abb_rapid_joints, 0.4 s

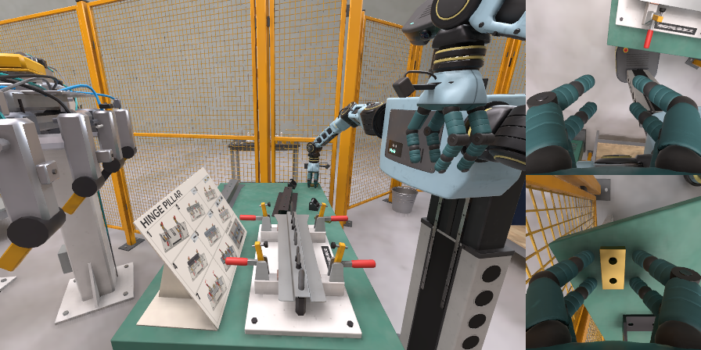R joints 69 105 -122 62 -54 49 57, 130 -724 15, 0 0 -100, 42 91 0, 41, tips 19 -29 131, 19 29 131, -19 28 131, -19 -28 131. L joints 117 75 -68 139 -46 113 -17, 241 237 391, 0 0 -100, -4 -100 0, 41, tips 19 29 131, 19 -28 131, -19 -28 131, -19 28 131. Torso joints 750. Base. Camera 572 589 487, -11 -95 -29, -99 12 -2
T_ROB_R: MoveAbsJ [69.3,104.7,-122.1,62.0,-53.6,49.1,56.7], vmax, fine, tool0;
T_ROB_R: g_MoveTo 40.9;
T_ROB_R: Set_thumb [18.5,-28.6,131.1];
T_ROB_R: Set_index [18.6,28.5,130.8];
T_ROB_R: Set_middle [-18.6,27.9,131.1];
T_ROB_R: Set_ring [-18.6,-28.4,130.9];
T_ROB_L: MoveAbsJ [117.4,74.8,-68.2,138.9,-45.9,113.4,-17.3], vmax, fine, tool0;
T_ROB_L: g_MoveTo 40.8;
T_ROB_L: Set_thumb [18.6,28.7,131.1];
T_ROB_L: Set_index [18.6,-28.3,131.2];
T_ROB_L: Set_middle [-18.6,-28.3,131.2];
T_ROB_L: Set_ring [-18.6,28.3,131.1];
Set_torso [750.2];
Set_base [0.0,0.0,0.0];

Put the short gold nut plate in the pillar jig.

T_ROB_R: MoveAbsJ [69.5,104.5,-122.6,61.8,-53.2,48.9,56.4], vmax, fine, tool0;
T_ROB_R: g_MoveTo 9.9;
T_ROB_R: Set_thumb [18.5,-13.9,128.8];
T_ROB_R: Set_index [18.6,11.2,127.5];
T_ROB_R: Set_middle [-18.6,11.0,127.8];
T_ROB_R: Set_ring [-18.6,-10.8,127.6];
T_ROB_L: MoveAbsJ [117.4,74.6,-68.2,138.8,-45.9,113.4,-17.1], vmax, fine, tool0;
T_ROB_L: g_MoveTo 41.0;
T_ROB_L: Set_thumb [18.6,28.6,130.8];
T_ROB_L: Set_index [18.6,-28.7,130.9];
T_ROB_L: Set_middle [-18.6,-28.7,130.9];
T_ROB_L: Set_ring [-18.6,28.7,130.9];
Set_base [0.0,0.1,0.0];
